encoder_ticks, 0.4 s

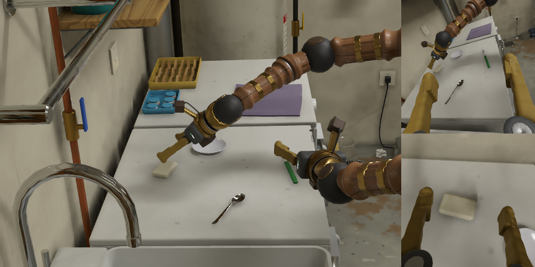R joints 80 22 83 63 32 58 83, 735 -215 76, 75 -24 -61, -31 -95 0, 100. L joints 127 63 32 124 33 -31 43, 407 128 239, 19 -97 -17, -98 -17 -10, 100. Torso joints 425. Camera 497 1319 849, 9 -90 -43, -100 -8 -6
2958,2301,2994,2763,2410,2703,2989,100,3498,2762,2413,3454,2421,1692,2535,100,425

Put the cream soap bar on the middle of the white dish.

2947,2254,2992,2677,2417,2671,2978,100,3497,2762,2413,3453,2421,1690,2535,100,425
